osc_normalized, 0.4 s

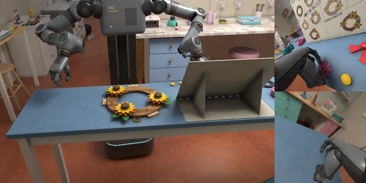R 488 -354 84, 1 0 -100, 82 -57 1, 26, tips 17 17 107, 27 76 109, 6 43 75, -13 40 67. L 473 413 15, 0 0 -100, -76 -65 0, 12, tips 17 -26 107, 26 -66 109, 6 -43 75, -13 -41 67. Base. Camera 1541 -133 603, -86 13 -49, 16 99 -2

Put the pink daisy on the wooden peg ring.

[0.000, 0.000, 0.000, 0.000, 0.000, 0.000, 0.45, 0.000, 0.000, 0.000, 0.000, 0.000, 0.000, 0.000, 0.000, 0.000, 0.000, 0.000, 0.000, 0.000, -0.002, -0.097, 0.000, 0.000, 0.000, 0.74, 0.000, 0.000, 0.000, 0.000, 0.000, 0.000, 0.000, 0.000, 0.000, 0.000, 0.000, 0.000, 0.000, 0.000, 0.000]
